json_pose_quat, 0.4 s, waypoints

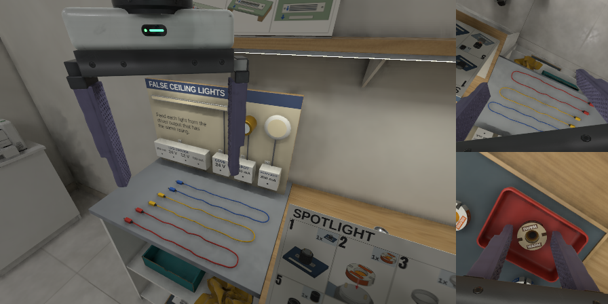R 122 -764 29, 0 0 -100, -20 -98 0, 56. L 372 13 444, 0 0 -100, 0 100 0, 128. Base. Camera 159 -14 596, 84 -14 -52, -16 -99 0
{"right": {"position": [0.122, -0.764, 0.029], "rotation": [0.001, -0.995, 0.099, 0.003], "gripper": 0.056}, "left": {"position": [0.372, 0.013, 0.444], "rotation": [0.000, 0.000, -1.000, 0.000], "gripper": 0.128}, "base": [0.000, 0.000, 0.000]}

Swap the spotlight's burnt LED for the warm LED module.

{"right": {"position": [0.122, -0.763, 0.048], "rotation": [0.001, -0.994, 0.108, 0.002]}}
